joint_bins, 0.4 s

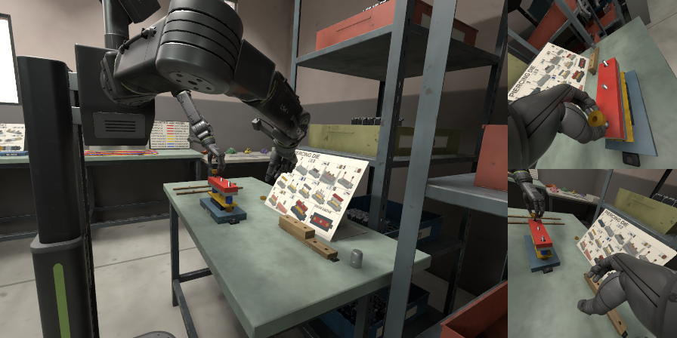R joints 104 82 -119 117 113 -40 -10, 423 -258 230, -21 31 -93, 82 57 0, 40, tips 12 13 105, 20 65 106, 5 66 106, -8 34 55, -17 33 50. L joints -53 136 14 124 29 -2 63, 413 187 169, -1 0 -100, -52 86 1, 25, tips 14 -20 104, 21 -57 105, 5 -58 105, -8 -36 47, -18 -35 42. Torso joints 825. Base. Camera 43 -835 372, 48 86 -18, 88 -48 4

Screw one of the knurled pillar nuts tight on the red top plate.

128 128 128 128 128 128 128 127 128 128 128 128 128 128 128 128 128 128 128 128 128 128 128 124 127 130 127 127 127 127 34 127 128 127 128 128 128 128 128 128 128 128 128 128 128 128 128 128 128 128
